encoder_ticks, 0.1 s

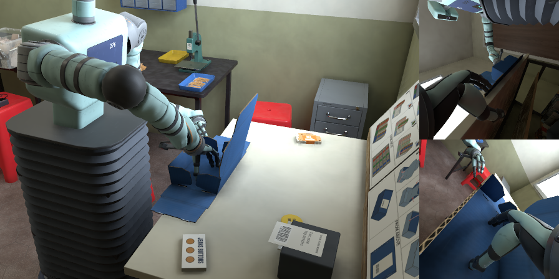R joints 98 41 -117 107 31 -19 62, 438 -15 793, 16 0 -99, 20 98 3, 81, tips 12 -9 102, 17 82 106, 3 90 105. L joints -11 17 16 83 156 -99 -104, 326 271 737, 68 -61 -41, -1 55 -83, 50, tips 12 -7 104, 17 -70 105, 4 -70 105. Torso joints 221. Base. Camera 802 -1000 1462, -30 83 -47, 94 35 2
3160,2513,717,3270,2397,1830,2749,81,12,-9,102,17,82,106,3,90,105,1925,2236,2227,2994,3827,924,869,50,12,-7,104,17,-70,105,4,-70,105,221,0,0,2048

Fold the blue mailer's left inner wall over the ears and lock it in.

3146,2503,714,3257,2391,1831,2746,68,17,-7,102,21,74,108,3,90,105,1996,2226,2214,2914,3834,902,872,51,12,-8,104,17,-70,105,4,-70,105,220,0,0,2048
